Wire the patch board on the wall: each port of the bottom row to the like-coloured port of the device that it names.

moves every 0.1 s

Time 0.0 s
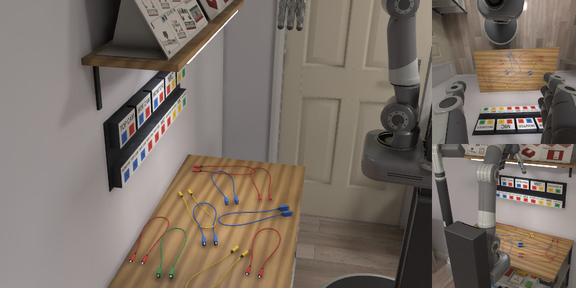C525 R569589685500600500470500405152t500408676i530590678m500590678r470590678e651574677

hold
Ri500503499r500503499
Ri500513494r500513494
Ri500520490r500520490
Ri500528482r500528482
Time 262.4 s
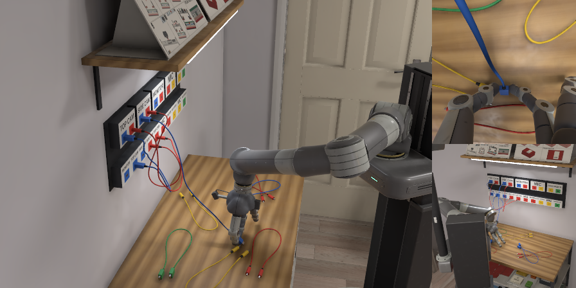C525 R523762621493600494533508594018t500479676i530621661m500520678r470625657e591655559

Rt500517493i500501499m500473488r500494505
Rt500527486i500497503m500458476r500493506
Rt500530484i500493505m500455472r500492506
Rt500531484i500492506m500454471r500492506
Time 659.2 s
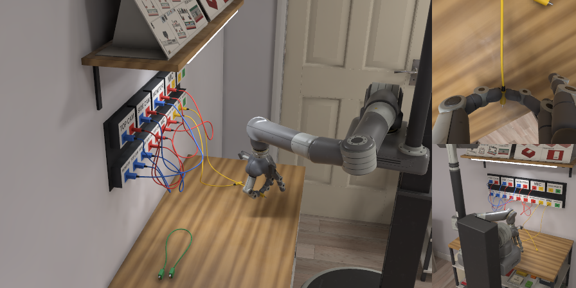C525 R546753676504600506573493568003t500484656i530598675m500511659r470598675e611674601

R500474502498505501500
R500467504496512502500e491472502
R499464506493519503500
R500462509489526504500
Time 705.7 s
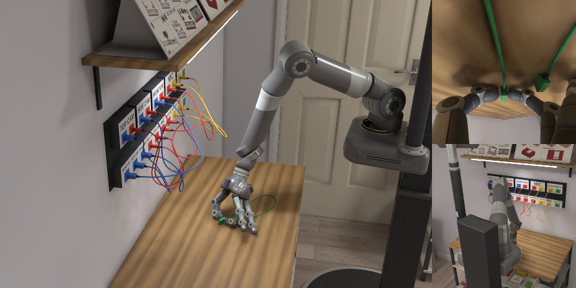C525 R511768651465584458568492427013t500480657i530625657m500516660r470625657e569618664

Rt500503501m500495500
Rt500503501m500499500
Rt500505497i500498502m500489493r500497503
Rt500512493i500495505m500478485r500493506
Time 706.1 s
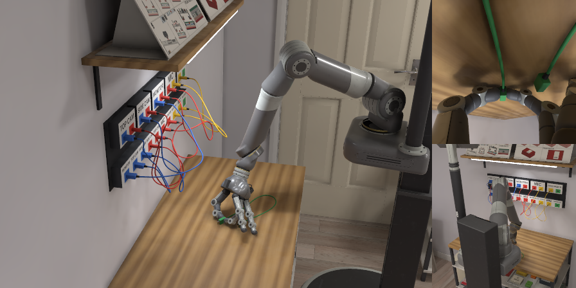C525 R511768651466584458568492427007t500482657i530625657m500512660r470624657e569618664

R502503499t500517489i500492507m500470478
R502499499i500491507m500472480r500492506
R501494500t500518490i500492507m500471480r500492506
R500485500i500492506r500492506
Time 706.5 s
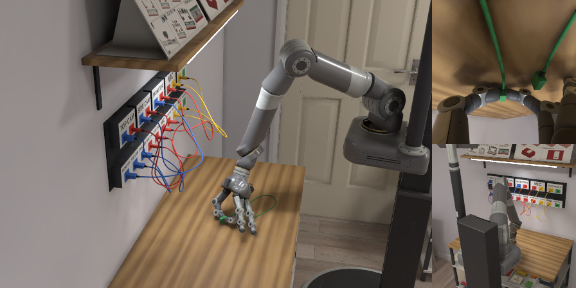C525 R512766651466584458568491428005t500483656i530618663m500511659r470614665e570617665

R500478500i500492506r500492505
R500476500t500515491i500490507m500475483r500492505e512481499
R500478500t500512494i500492505m500479487r500492505e511483499
R500484500t500508496m500484491r500492505e508488500
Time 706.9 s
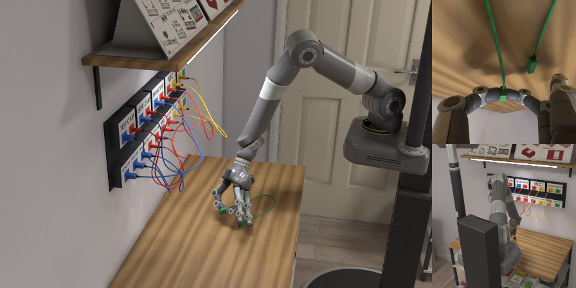C525 R512756651466584458568492427005t500483657i530602674m500511659r470605671e574610665

R500491500i500501499m500486492r500492505
Rt500508496i500506496r500492504
hold
hold
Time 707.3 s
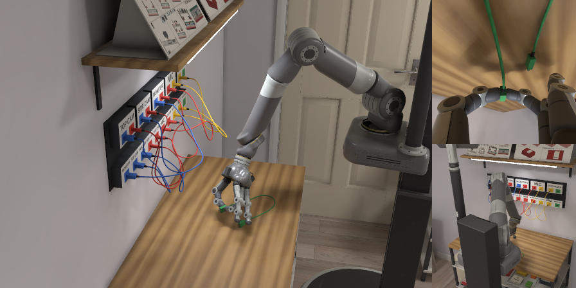C525 R512755651466584458568491428006t500482657i530601675m500512660r470596676e576608665

R501496501498502500500
R503489502495504500500i500507496r500498500
R508474504490509501500
R511460507485514501500
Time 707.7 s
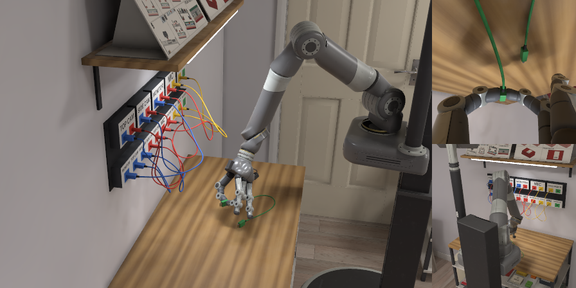C525 R514747652461579453560484422006t500482657i530605672m500512660r470594676e578603669

R515451508481516500500m500484491
R516447509478517499500t500511494m500481488r500501500
R516445509476516499500t500513493m500478486e526471533
R516445509475515499500t500514492m500476484e527475530
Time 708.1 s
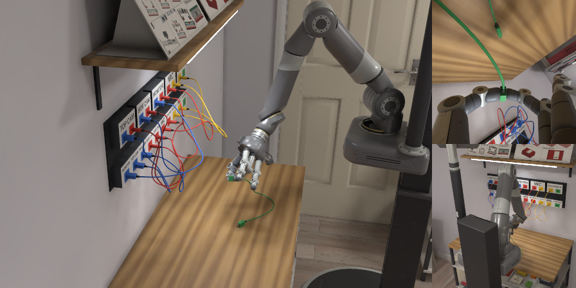C525 R520726655449564443542461418005t500483657i530607671m500511660r470595676e588589683

R515445509474514498500t500516490m500473481e527477529
R514446510474512497500t500518489m500471479
R513447512474510497500
R512449515475509497500
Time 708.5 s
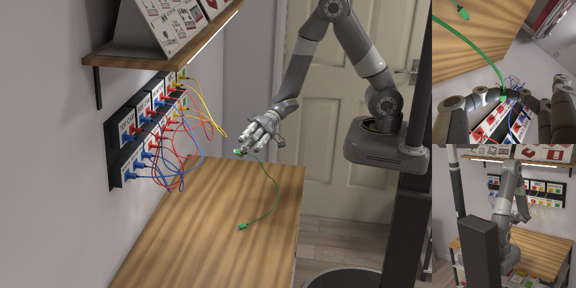C525 R527699660438541433523427435005t500483657i530607671m500511660r470595676e601580695

R510451519476507497500
R508452522477506497500
R506454526477505496500
R505455528478504497500
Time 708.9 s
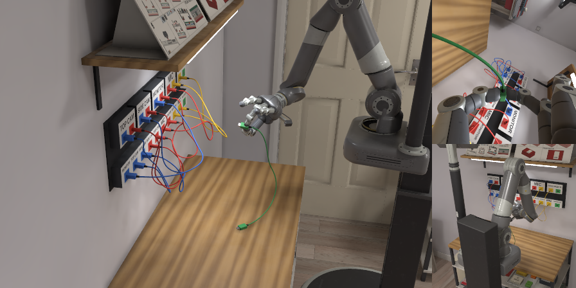C525 R530678670433521429512409461005t500483657i530607671m500511660r470595676e613574702

R504456531479503497500
R503457531479502497500
R504460532480501497500
R504463533482500498500
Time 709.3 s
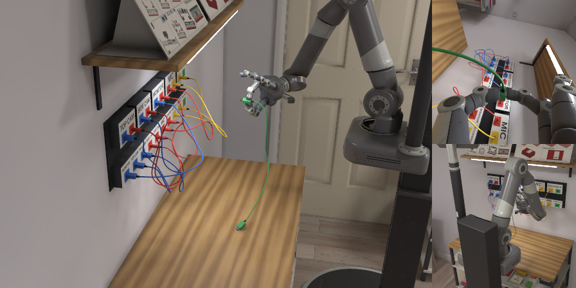C525 R532659684430503428506401489005t500483657i530607671m500511660r470595676e621572707

R504468536485500498500
R504475538489500499500
R504482540493500500500
R504487543495500500500
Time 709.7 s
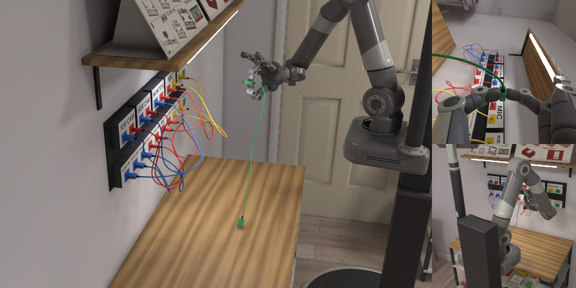C525 R534649701430494429505400503005t500483657i530607671m500511660r470595676e625572712

R504492544e496506516
R505494545e495507516
R504495544t500516490m500474482r500499500
R504495544
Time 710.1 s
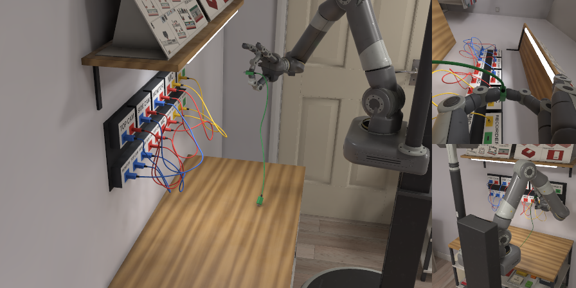C525 R536646721430494429504400505005t500483657i530607671m500511660r470594676e623574719

R504495545t500513493i500499501m500479487r500496502
R503495544t500509495i500498501m500484491r500494502
R500496542t500508496i500499500m500486493r500497501
R496496539i500501499r500501500
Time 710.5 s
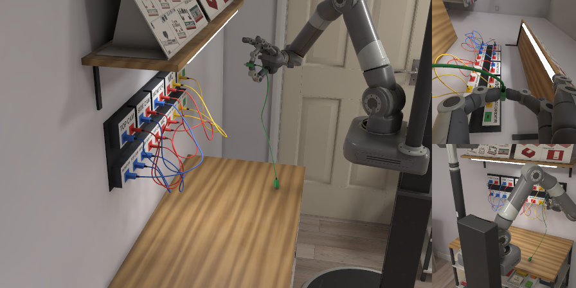C525 R537644740430494428505400505006t500482657i530604672m500511660r470590678e623579729

R490497537i500499500m500486492
R486499534i500496502r500503499
R481501529
R477502522t500509495i500496502m500484491r500501499
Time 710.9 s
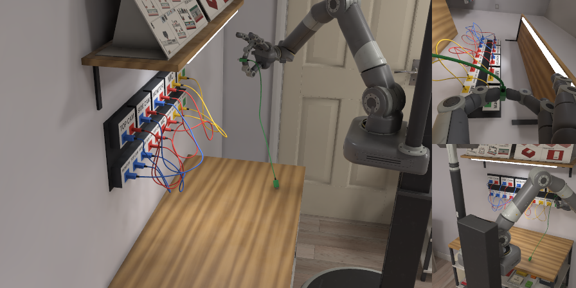C525 R530644754431493428505400505006t500482657i530602673m500511660r470593677e620585738

R473503513t500511494i500496502m500482489r500502499
R471504506t500513492m500479486
R469506500t500515491i500497501m500476483e481512502
R469508496t500517490m500474481e479512499
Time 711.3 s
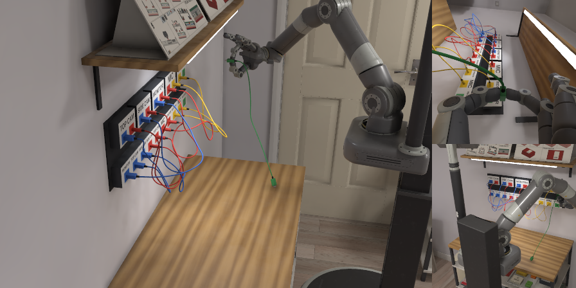C525 R519646756431493428505400505005t500482657i530598675m500511660r470594676e613592742

R470511494t500518489i500498501m500471479
R472513493i500497501
R474516493
R476518492
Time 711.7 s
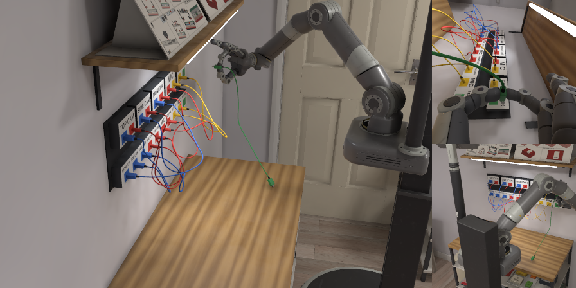C525 R505653753431493428505400505005t500483657i530594676m500511660r470595676e605598742

R477520491
R478520492
R479519492t500516490m500474482r500499500
R480518493i500499500
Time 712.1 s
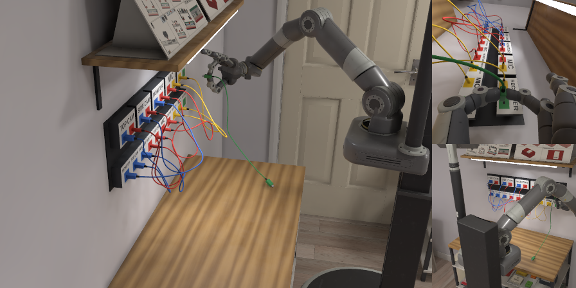C525 R495661750431493428505400505005t500483657i530594676m500511660r470594676e598604743

R484515494t500513493i500496502m500479487r500496502
R488511495t500509495i500494502m500484491r500495502
R493506497t500508496i500497501m500486493r500497501
R497503499i500501500m500486492r500501500
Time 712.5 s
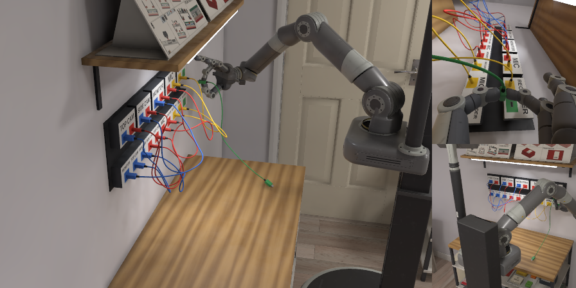C525 R490666748430493429505400505006t500482657i530589678m500511660r470590678e593609743

Ri500504499r500503499
hold
hold
R500500499i500501499r500502499
hold
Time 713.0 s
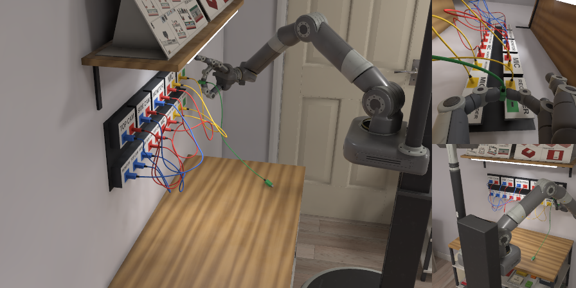C525 R490666748430493429505400505006t500482657i530593677m500511660r470593677e593609743

hold
hold
R499499501
R497497501
R492494502
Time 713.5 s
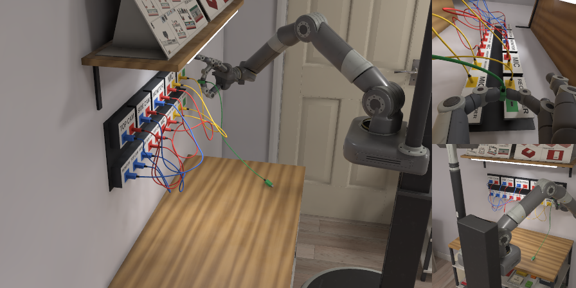C525 R489665748430493429505400505006t500482657i530594676m500511660r470594676e593609743

R489490503
R487489503
R487489503499500500500
R487489503
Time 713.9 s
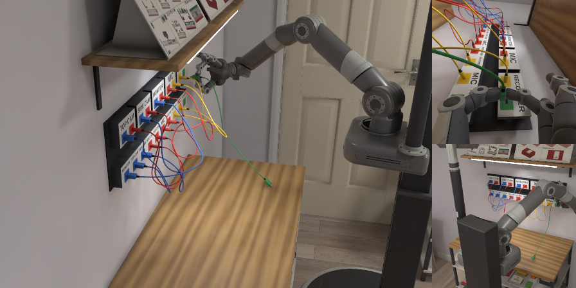C525 R483660750431493428504400506006t500482657i530594676m500511660r470594676e592611743

R487490504
R489493502
R491496501
R493498500
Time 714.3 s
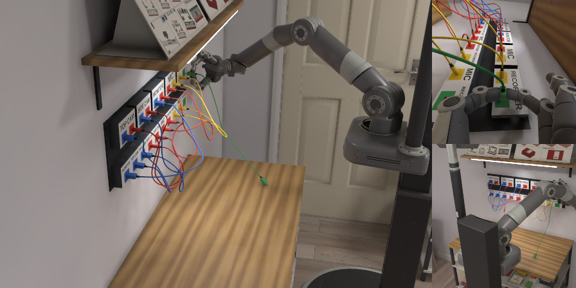C525 R479658751431493428504400506006t500482657i530594676m500511660r470594676e590613743

R494499499
R496500499
R497500499
R499500500
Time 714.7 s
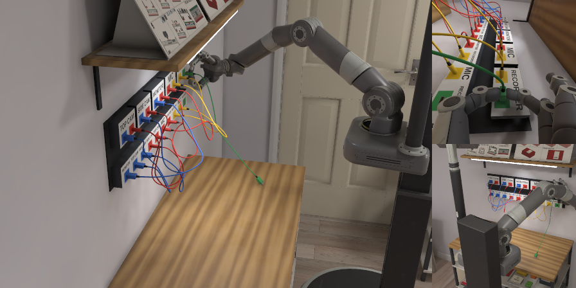C525 R477658750430493429505400506006t500482657i530594676m500511660r470594676e590614743

hold
hold
R499500500
R498500500
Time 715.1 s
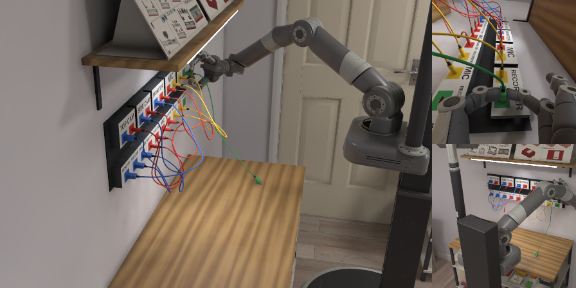C525 R477658750430493429505400506006t500482657i530594676m500511660r470594676e590614743

R497500500t500509495i500501500m500485491
Rt500511494m500482489
R498500500t500513492m500479486
Rt500515491m500476484
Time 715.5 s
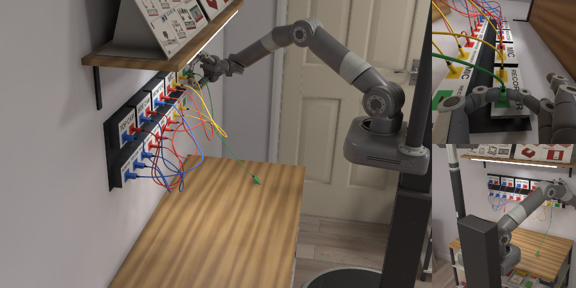C525 R477658750430493429505400506005t500482657i530595676m500511660r470594676e589614743

Rt500516490m500474482
Rt500518489m500471479
hold
R497500500
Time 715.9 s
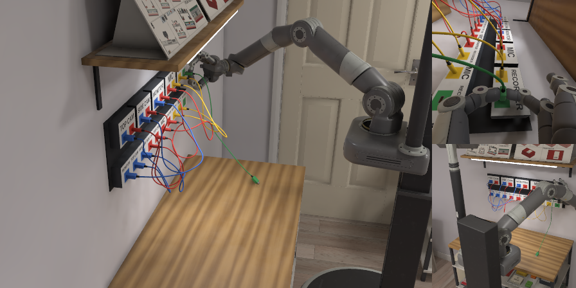C525 R477658750430493429504400506005t500483657i530595676m500511660r470594676e589614743

R496500500
R495500500
R493500500
R492500500
